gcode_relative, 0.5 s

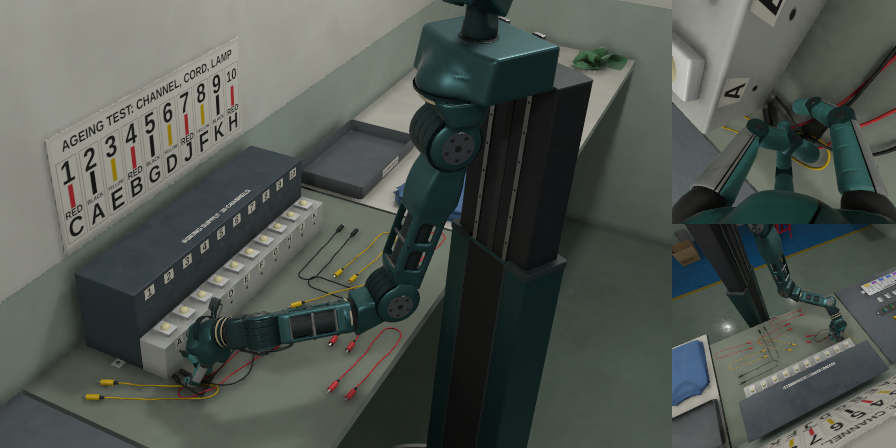R 501 -228 800, 26 -40 -88, -47 74 -48, 30, tips 0 30 107, 18 10 153, -17 10 153. Base. Camera 974 1042 2009, -46 -71 -53, -85 53 3

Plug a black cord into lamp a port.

G91 G1 X0.2 Y-0.3 Z0.3 A0.0 B0.0 C0.0 S2.5
M100 (index) -6.5 -3.9 -4.5
M100 (middle) 7.4 -3.9 -5.7
